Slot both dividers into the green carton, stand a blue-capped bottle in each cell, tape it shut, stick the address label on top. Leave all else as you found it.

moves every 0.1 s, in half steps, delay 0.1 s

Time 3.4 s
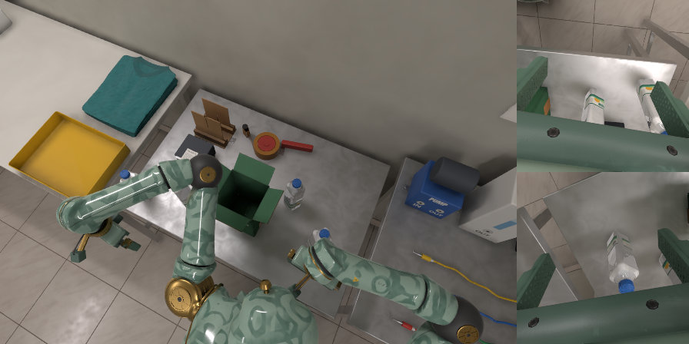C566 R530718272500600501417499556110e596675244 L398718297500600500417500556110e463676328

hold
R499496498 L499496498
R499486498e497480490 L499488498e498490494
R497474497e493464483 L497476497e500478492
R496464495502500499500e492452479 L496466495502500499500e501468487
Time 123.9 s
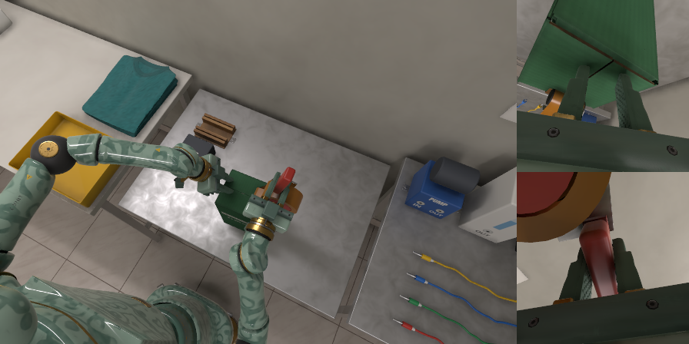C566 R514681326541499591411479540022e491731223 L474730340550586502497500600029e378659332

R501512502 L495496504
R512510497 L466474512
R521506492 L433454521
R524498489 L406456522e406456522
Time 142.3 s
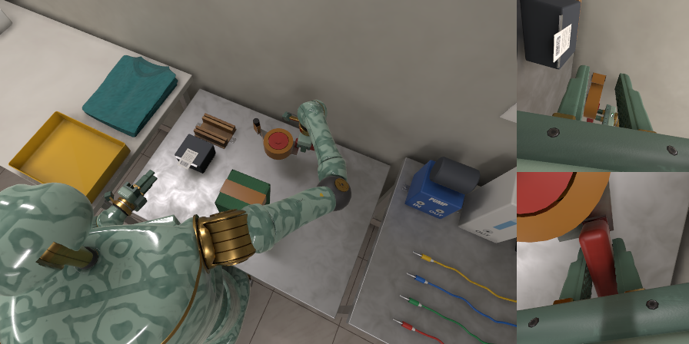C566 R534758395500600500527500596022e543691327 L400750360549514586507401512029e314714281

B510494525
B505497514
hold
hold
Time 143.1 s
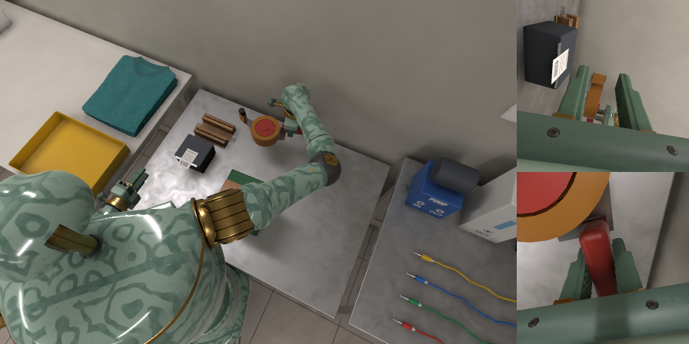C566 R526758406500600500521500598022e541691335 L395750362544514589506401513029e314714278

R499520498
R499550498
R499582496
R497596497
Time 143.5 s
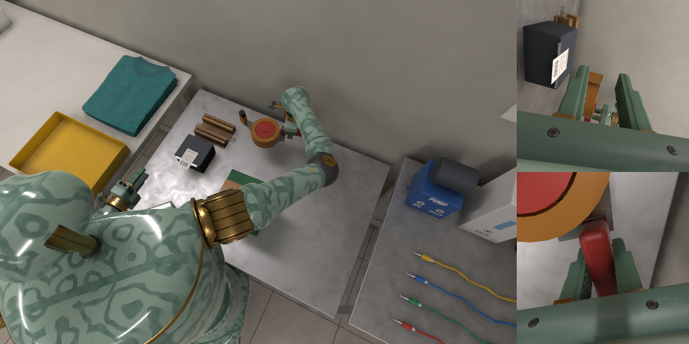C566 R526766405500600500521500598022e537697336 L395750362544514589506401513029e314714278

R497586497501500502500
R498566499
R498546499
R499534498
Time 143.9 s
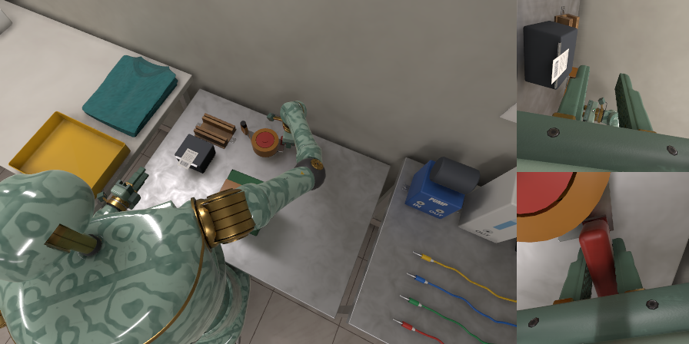C566 R526782405500600500522500598022e532703337 L395750362544514589506401513029e314714278

R500528500
R500530500500500500534
R498518499
hold
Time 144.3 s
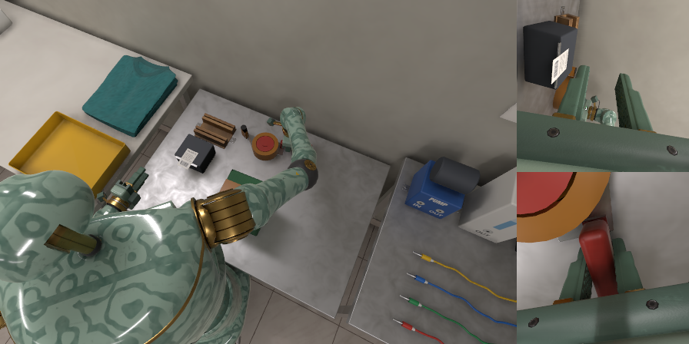C566 R526790405500600500522500598048e527707338 L395750362543514589506401513029e314714278

hold
hold
hold
R500478500 L518500505
R500452500 L539500512
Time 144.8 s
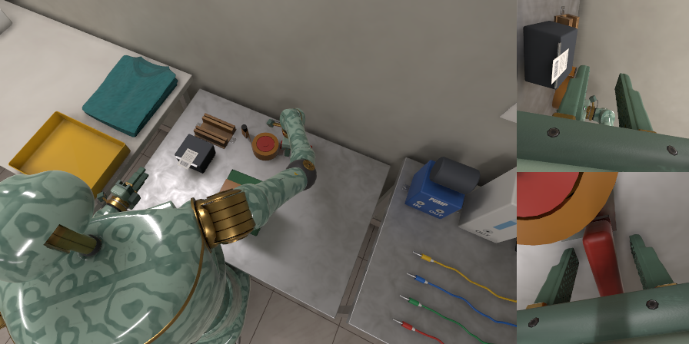C566 R526790405500600500522500598056e527707338 L395750362544514589506401513029e314714278

R502422499 L562498520
R499404498500496500500 L577498524
R492416494500472500500 L570498522e554520539
R487442489498450501500 L550500515
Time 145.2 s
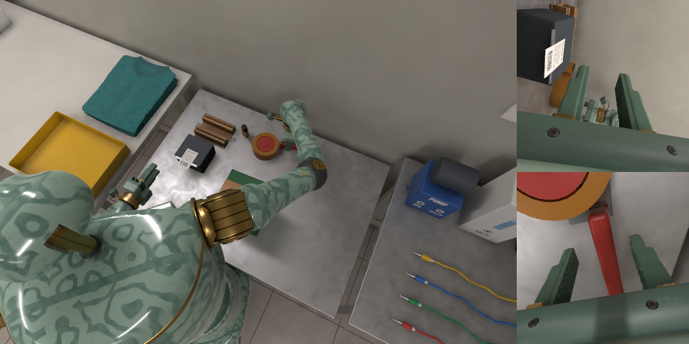C566 R526776405500600500521500598056e535700336 L407750366544514589506401512029e323719284

R489470491498460501500 L525500508
hold
hold
hold
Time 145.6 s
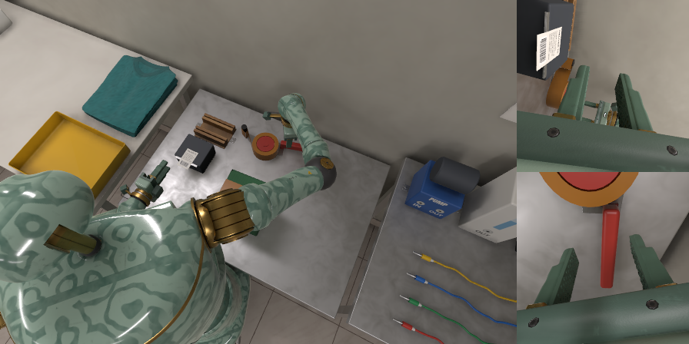C566 R524768403501600500496500600056e538696334 L414750368543514589506401512029e328720288

R490488494501468502500 L507532504500502500500
R482476488501434502500 L515568508
R481470485500420500500 L519582509500504500500e547524504
R481472483500420500500 L520580511500504500500e548518509
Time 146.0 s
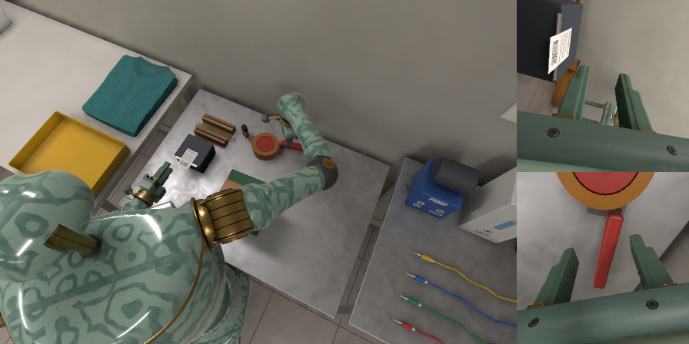C566 R522765402500600500466500594056e541694333 L416759370545514588506401512029e334724288

R477472484500422500500 L522566519e550514517
R477474484498422501500 L523548525498502501500
R477474484498420501500 L521524531
R477474484500420500500 L519508532500500500497
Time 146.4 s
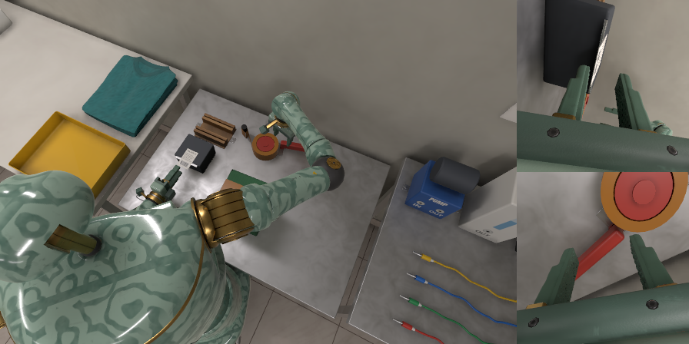C566 R518760399500600500424500565056e543691332 L420771374546514587506401512029e342726291

R476474482500422500500 L512500520500500500497
R479476483498426501500 L504500505500500500497
R487484489498454501500
R495494495501484502500 L500500500500500500497
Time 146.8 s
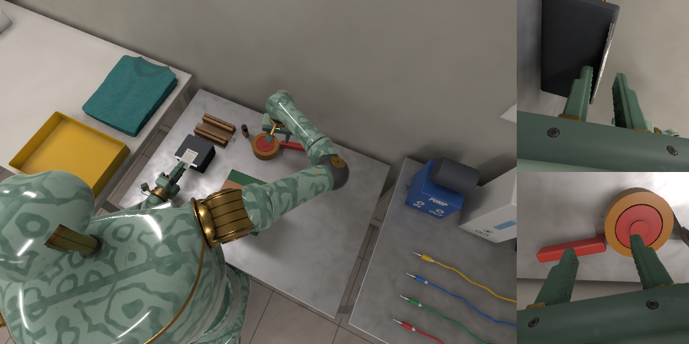C566 R512754395500600500400500509056e545687331 L422772378547513587506401512023e347726294

L500498500
R500500500500500500500 L500498500500500500497
hold
L499500498500500500497
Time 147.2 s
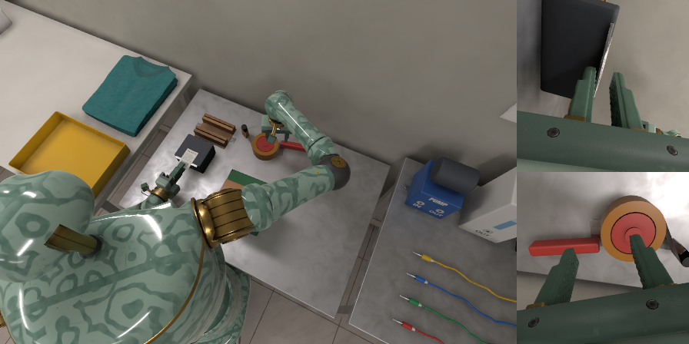C566 R512754395500600500400500506056e545687331 L422772378547513587506401512017e347726294

hold
L500498500500500500497
L500498500
L500498500500500500497
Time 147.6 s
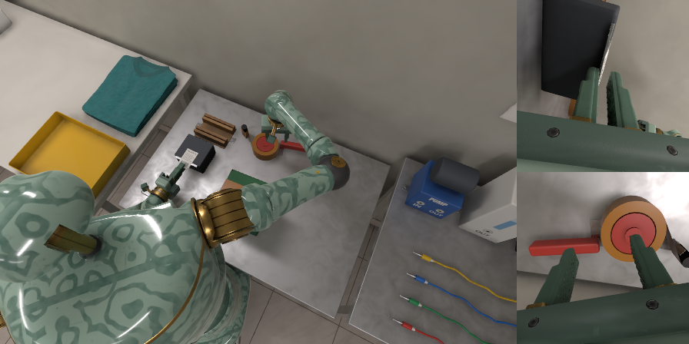C566 R512754395500600500400500506056e545687331 L422772378547514587506401512011e347726294

hold
L500500500500500500497
hold
hold
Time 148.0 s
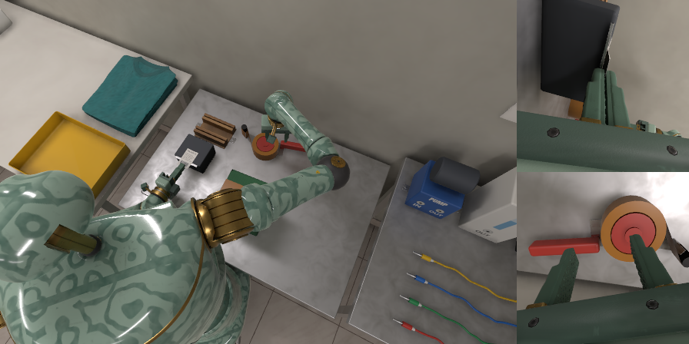C566 R512754395500600500400500506056e545687331 L422772378547514587506401512000e347726294

hold
hold
hold
hold
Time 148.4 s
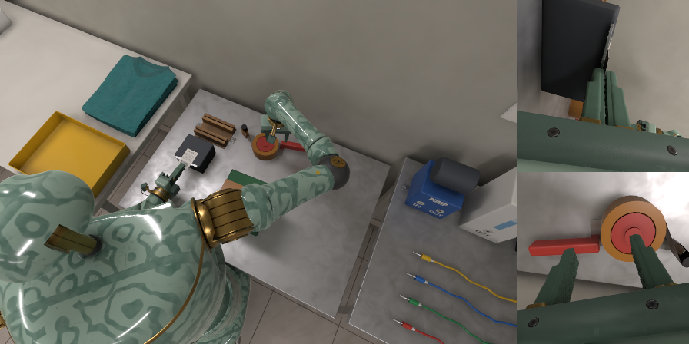C566 R512754395500600500400500506056e545687331 L422772378547514587507401512000e347726294

hold
R492488492500468500500e501502496 L497492497
R481478485500434500500 L494484493
R476474482500420500500 L493476490
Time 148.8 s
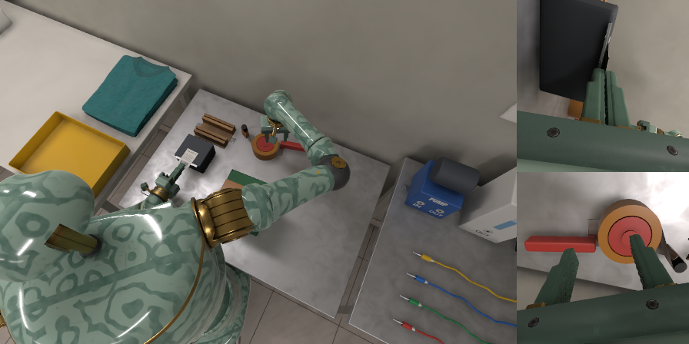C566 R510752393500600500402500483056e545687330 L422771378547514587506401512000e345725294

R476474482500420500500 L495470491
R476474482498422501500 L499460496
R477476484498424501500 L500454500
R482480486500438500500 L500450500
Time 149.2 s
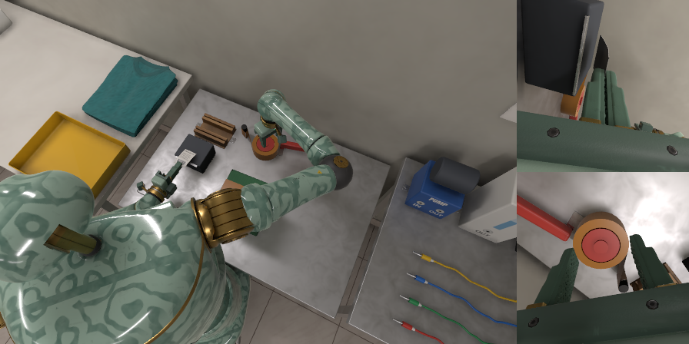C566 R506747390500600500423500437056e546685330 L421764376547514587506401512000e342725293

R483482490501458502500 L500452500
R466476499500480500500 L509454504499500502500
R445466505500496500497 L520452511497498503500
R422454509500506500497 L531436520494496502500e507476542
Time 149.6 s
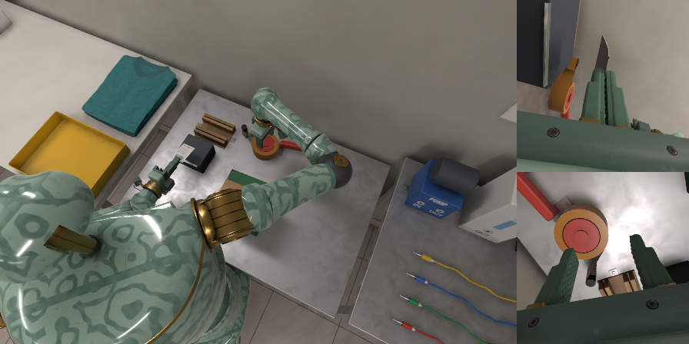C566 R498741389500600500442500419052e544686333 L423753378546515588507401513000e338722295

R410442511498508501497 L541418526492496502500
R406434512498508501500 L547408526491496505500
R408432513500508500497 L549406526489496505500
R410430513500508500500 L548408524489496505500
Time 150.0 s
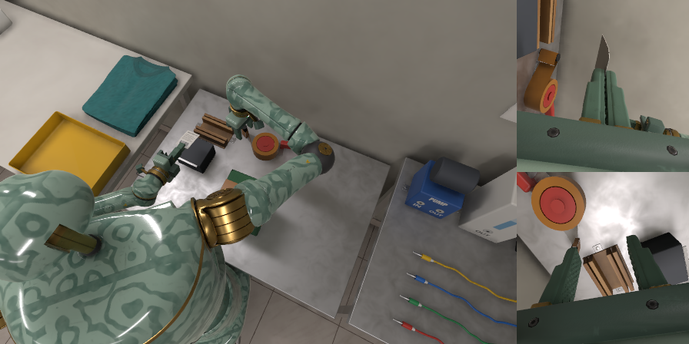C566 R479728391500600500437500422046e534688346 L432734384542522588509402520000e343714307

R411426510500508500497 L546412524491496505500e542454555
R411424510500508500500 L536428519493496504500
R414426512501508502497 L524450512
R424436511501506502500 L512474505498498501500
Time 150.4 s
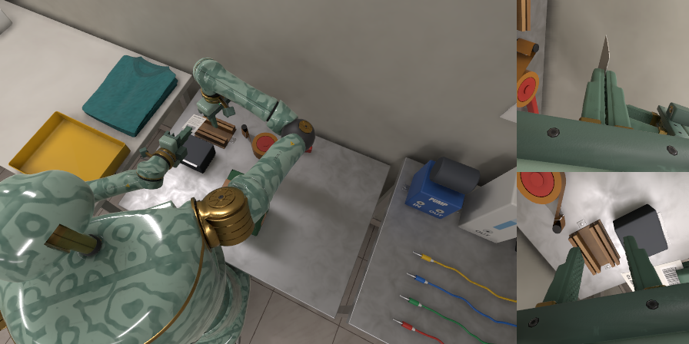C566 R462715393501600500433500425040e524683357 L440720388539527588511404525000e349708315

R440448507500506500497
R466470503 L500498500
R488488501501502502497
R500498500501500502500
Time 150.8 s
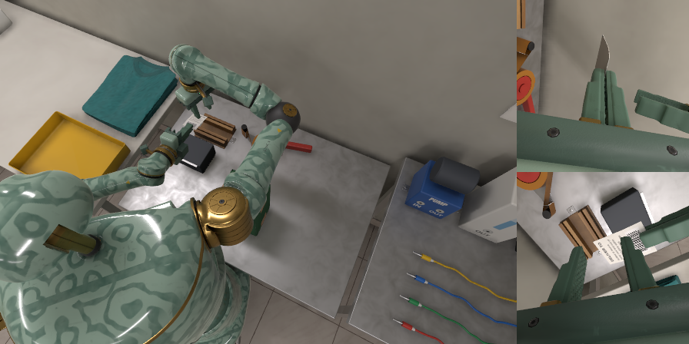C566 R452706394500600500431500428034e513675365 L440718389538528588511404525000e351706316

R502498499500500500497
R499498498500500500500
R499500498500500500497
hold
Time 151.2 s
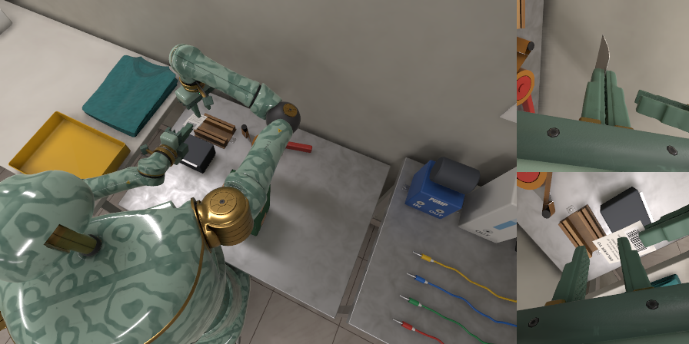C566 R452706394500600500431500428028e514674365 L440718389538528588511404525000e351706316

R502500499500500500497
R500500500
R500500500500500500497
hold
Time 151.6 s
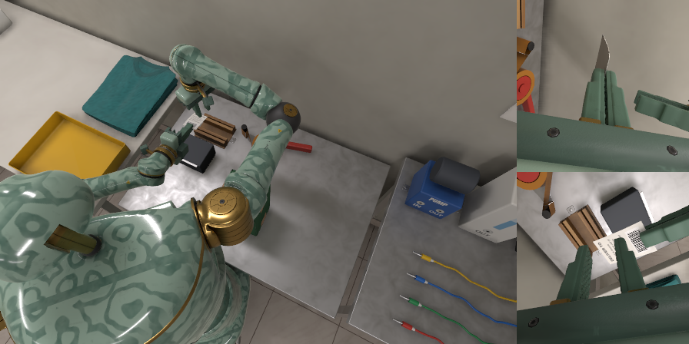C566 R452706394500600500431500428022e514675365 L440718389538528588511404525000e351706316

R499500498500500500497
hold
R499500498500500500497
B498500500
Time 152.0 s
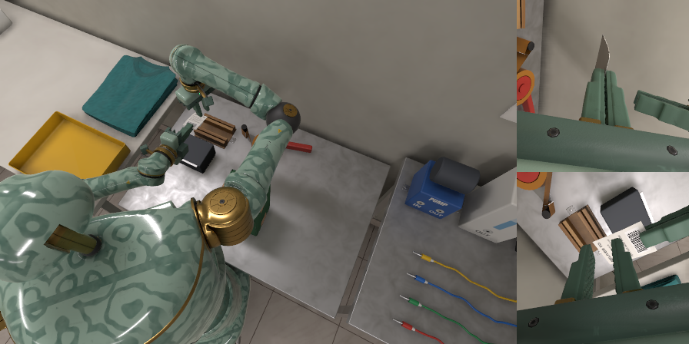C566 R452706394500600500431500428016e514675365 L440718389538528588511404525000e351706316

R502498499501500502497 B491498500
R501498498 B481496500
R503496495502500499497 L503496495500500500500 B469493500
R502496493 B458491499
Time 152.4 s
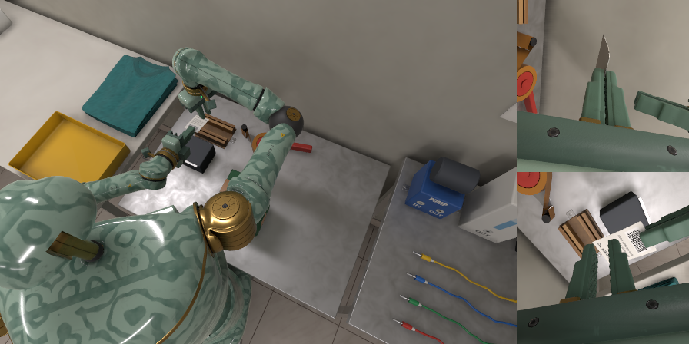C566 R456706388500600500431500428010e518675358 L444718383539528588511404526000e355706310

R502498493500500500497 B449489499
R503498495 B443488499
R501498498500500500497 B439487499
B437486499
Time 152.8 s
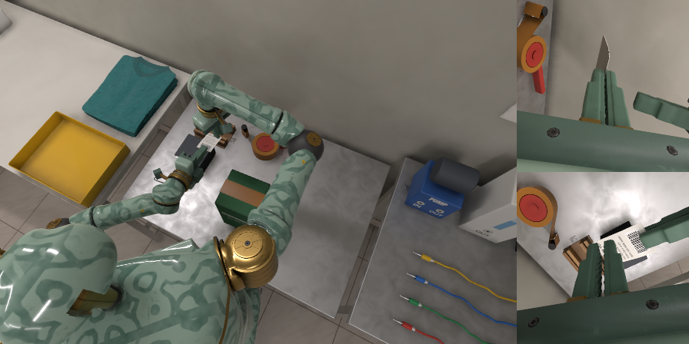C566 R469706367500600500430500428000e531675337 L457718362539528588511404525000e368706290

B437486500
B439486500
B444488499
B451490499
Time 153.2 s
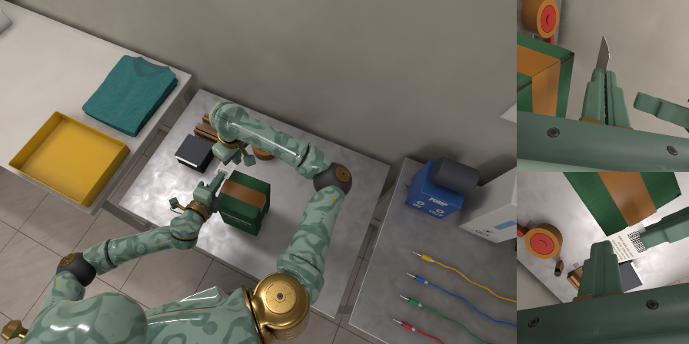C566 R484706344500600500430500428000e545675315 L472718339539528588511404525000e382706267

B460491499
B470493500
B482496500
B493499500
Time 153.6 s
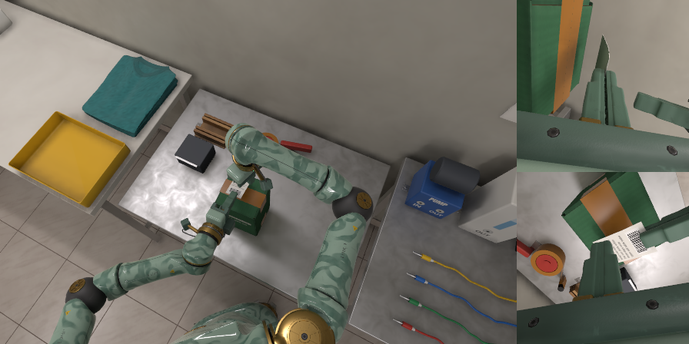C566 R491706332500600500430500428000e552675303 L480718327539528588511404525000e389706256

hold
hold
hold
hold
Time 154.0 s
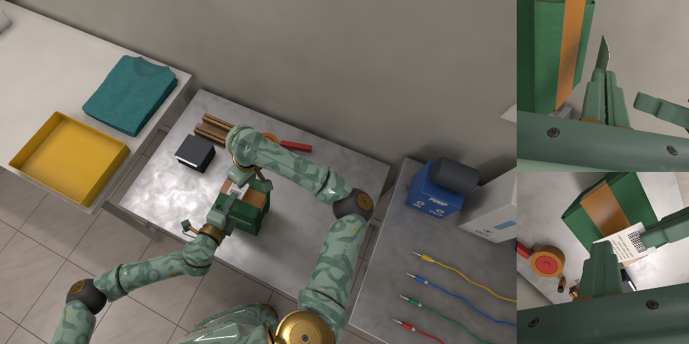C566 R490706333500600500430500428000e552675303 L479718328539528588511404526000e389706256

hold
hold
R493520510e494506502 L507516504
R487542520e487518504 L516532506
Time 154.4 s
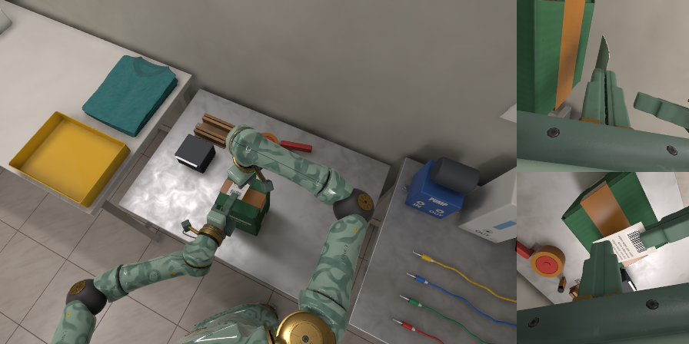C566 R490707333500600500430500428000e552675303 L479718328539528588511404525000e389706256

R487552527e478530504 L513536503
R487552527e477538500 L506528500
R486550523e475540499 L500514500
R487552520
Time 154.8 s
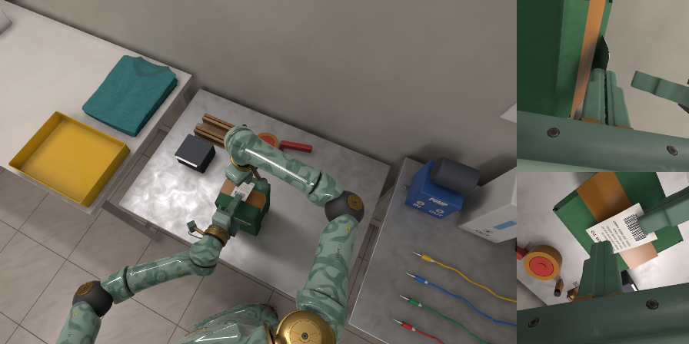C566 R487718339500600499430500428000e548680303 L481725329539528588511404525000e392709255

R491552513
R497548505
R500534500
R499520498
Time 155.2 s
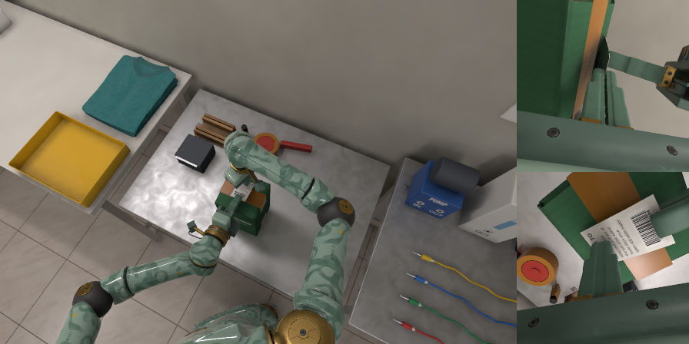C566 R486728341500600499430500428000e545688302 L481725329539528588511404525000e392709254

R499512498 L499498498
R499512498
hold
R502506499
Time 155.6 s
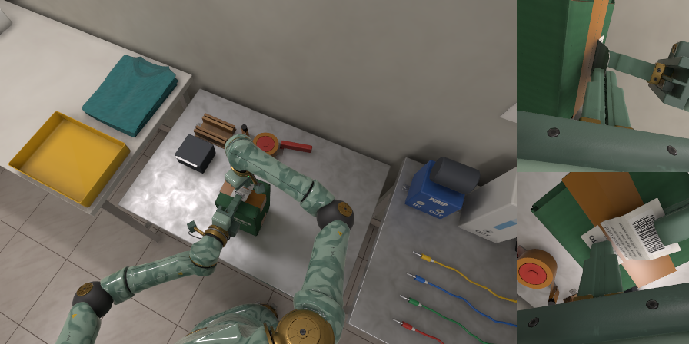C566 R486731341500600500430500428000e545690301 L481725328539528588512404526000e392709254

hold
hold
L499494498500500500513
L499492496
L493492483
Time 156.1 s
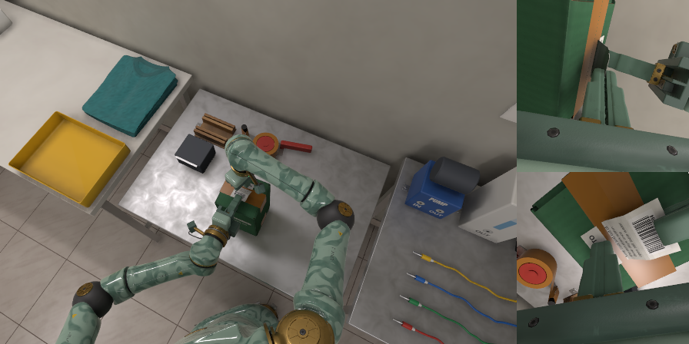C566 R486731341500600500430500428000e545690301 L481725328539528588512404526005e392708254

L485494469
L480494460
R499504498 L480488458500500500507
R497494488 L482468457
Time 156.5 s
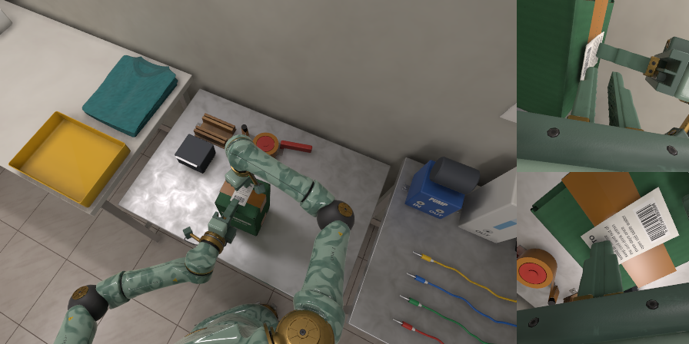C566 R486731341500600500430500428000e545690301 L479724323539528588511404526013e388710252

R492486477 L480450458500500500506
R488496472 L479440454
R488512472 L479442456e481494499
R491516484 L489464474
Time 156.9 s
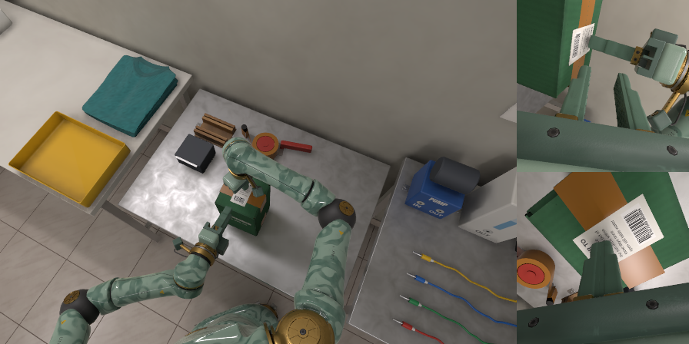C566 R484730336500600500430500428000e546690301 L474713312539528588511404526026e382711249

R496504493 L496486493
R494494485
R489486474 L500498500
R486496471
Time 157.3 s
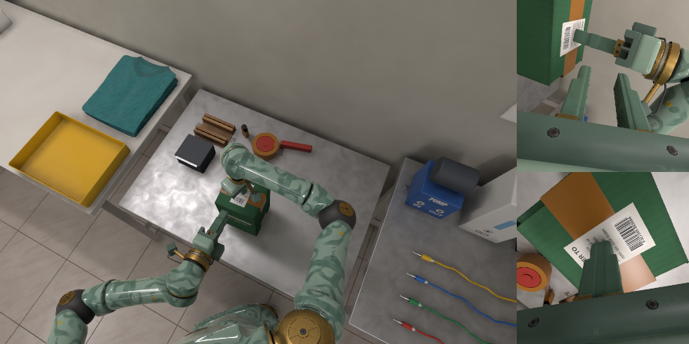C566 R483730334500600500430500428000e546689301 L473710310539528588511404526026e382711250

R488514472
R493516483e496518495
R498500492
R500470492
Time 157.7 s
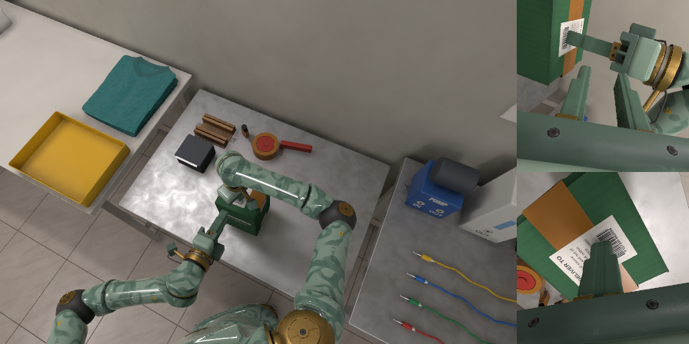C566 R481731330500600501430501429000e546691301 L473710310539528588511404526026e382711250

R504432493498500501525
R518410483
R531412469500500500538
R539414460
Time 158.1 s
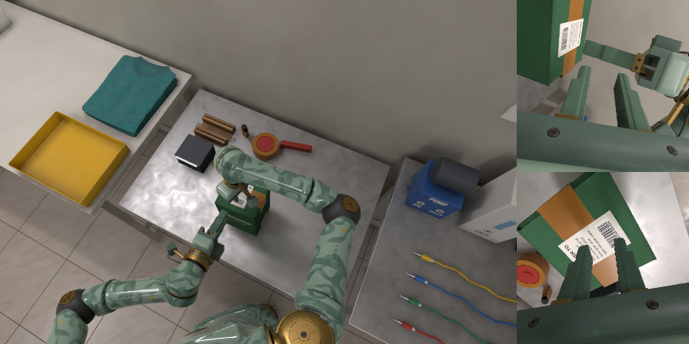C566 R483717327500600500430500428039e551678303 L473710310539528588511404526026e382711250

R539422460
R524450475
R509482489e507492496
R501498498498500499500
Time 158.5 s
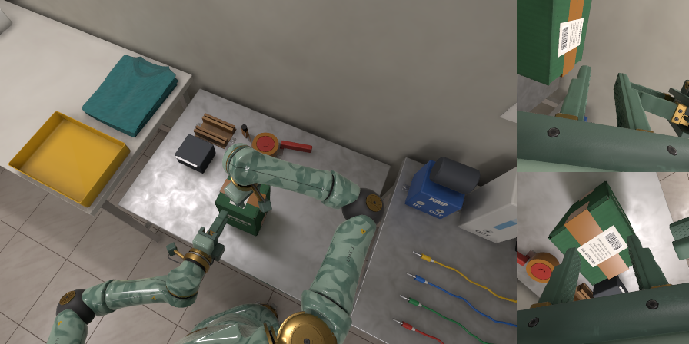C566 R490704320500600501430500428050e556670301 L473710310539528588511404526026e382711250

hold
hold
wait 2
R498498501
R498496501
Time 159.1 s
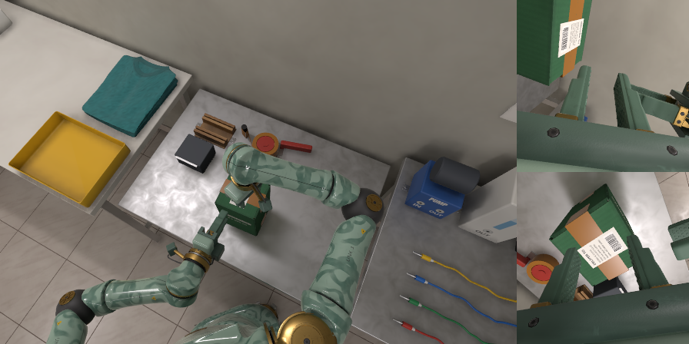C566 R490704320500600500430500428050e556670302 L473710310539528588511404526026e382710250

hold
hold
hold
R500500500
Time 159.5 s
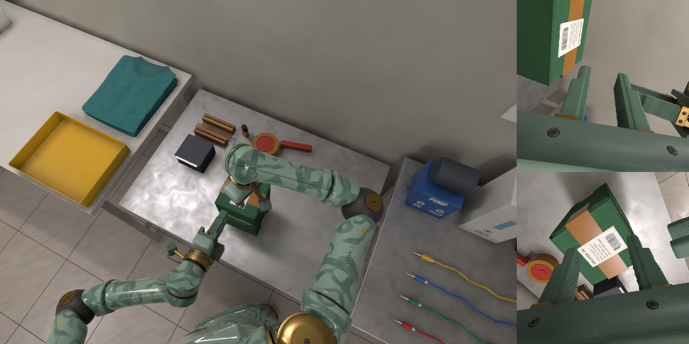C566 R489704321500600500430500428050e556670302 L473710310539528588511404526026e382710250

hold
hold
hold
hold
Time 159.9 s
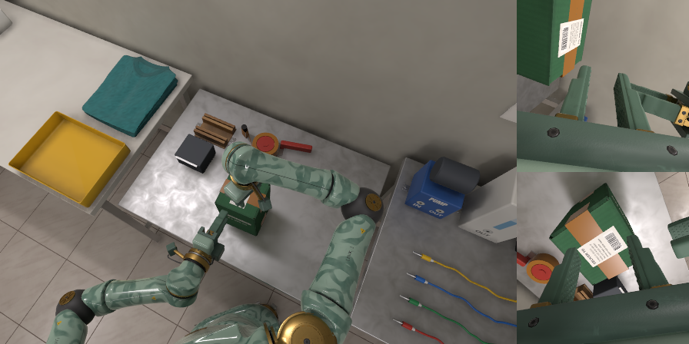C566 R489704321500600500430500428050e556670302 L473710310539528588511404526026e382710250

hold
hold
hold
hold
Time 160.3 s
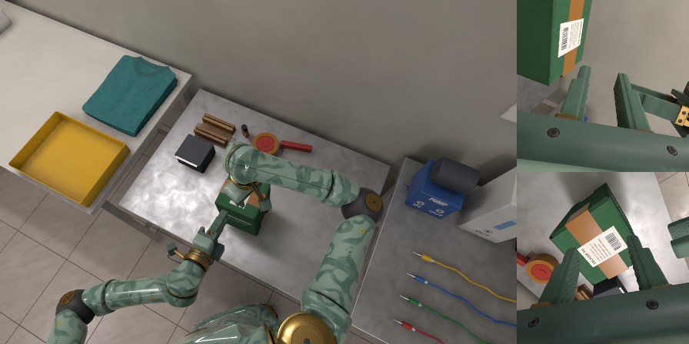C566 R489704321500600500430500428050e556670302 L473710310539528588511404526026e382710250

done
